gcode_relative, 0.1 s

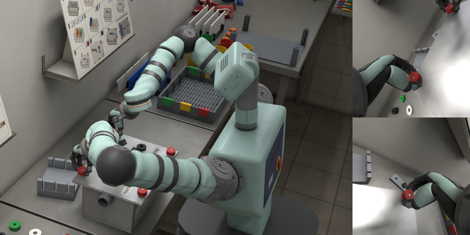R 480 -51 162, 0 1 -100, 83 -56 0, 25, tips 12 20 105, 20 56 105, 6 58 106. L 479 176 162, 0 0 -100, -92 38 0, 24, tips 15 -20 104, 20 -56 105, 5 -56 106. Base. Camera -193 1438 1256, 26 -81 -53, -93 -36 11

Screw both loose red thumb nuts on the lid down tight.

T1 G91 G1 X0.5 Y0.2 Z-0.7 A0.0 B0.0 C2.0 S27.9
T1 M100 (thumb) 0.4 -2.5 0.4
T1 M100 (index) -0.1 1.4 0.1
T1 M100 (middle) 0.1 2.2 0.5
T2 G91 G1 X-0.8 Y0.4 Z-0.4 A0.3 B0.2 C2.0 S27.5
T2 M100 (thumb) 0.5 1.9 0.2
T2 M100 (index) -0.1 -1.6 0.2
T2 M100 (middle) -0.1 -1.3 0.1
